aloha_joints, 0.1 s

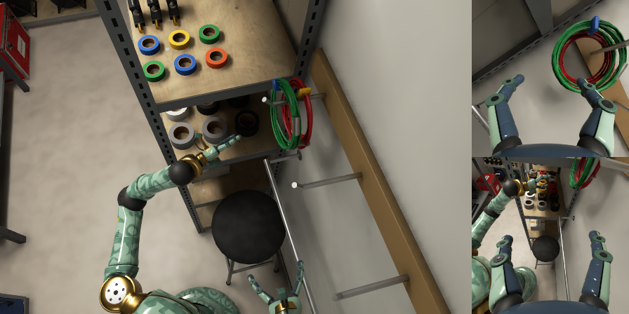R joints 144 40 -40 78 -77 111 -77, 265 -166 904, 68 57 -46, 70 -70 16, 83, tips 0 -50 96, 0 49 97. L joints 96 35 -45 97 -138 51 3, 536 87 785, 90 -42 13, -33 -45 83, 59, tips 0 36 96, 0 -35 97. Torso joints 326. Camera 153 -152 1579, 38 23 -90, 51 -86 -1
[1.676, 0.613, -0.787, 1.695, -2.413, 0.886, 0.057, 0.71, 0.000, 0.036, 0.096, 0.000, -0.035, 0.097, 2.517, 0.698, -0.690, 1.355, -1.342, 1.941, -1.340, 1.00, 0.000, -0.050, 0.096, 0.000, 0.049, 0.097, 0.326]

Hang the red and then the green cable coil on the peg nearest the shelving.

done
